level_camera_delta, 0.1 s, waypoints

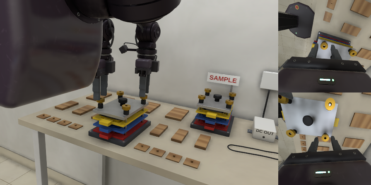R 31 213 761, 0 100 0, 26 0 96, 43. L -117 214 701, 0 100 0, 26 0 97, 43. Base. Camera 354, 2 28 96, 100 -6 0

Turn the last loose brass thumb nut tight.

R500514502500404500500 L502514499500404500500 B500500500
